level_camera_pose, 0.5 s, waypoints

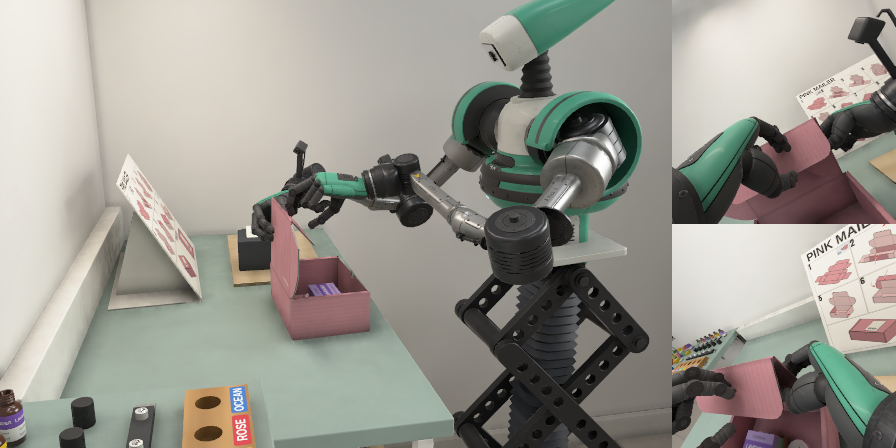R -130 360 1314, 19 41 -89, -98 10 -17, 1, tips 13 38 123, 25 53 124, 6 56 124, -11 43 56, -22 42 51. L -67 317 1276, -63 77 9, 77 61 17, 32, tips 15 -23 124, 23 -67 125, 6 -74 124, -10 -40 65, -21 -39 59. Base. Camera 1377, 0 25 97, 100 1 0
R468590579519541411402510483001t500500500i500500500m500500500r500500500l500500500 L483579569437577509577561517032t500500500i500500500m500500500r500500500l500500500 B500500500

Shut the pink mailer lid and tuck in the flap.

R468591579520541411402510483000t510536480i494481491m499481489 L481583569438578510578560517009t501482497i500507500m500504500r500499496l500499497
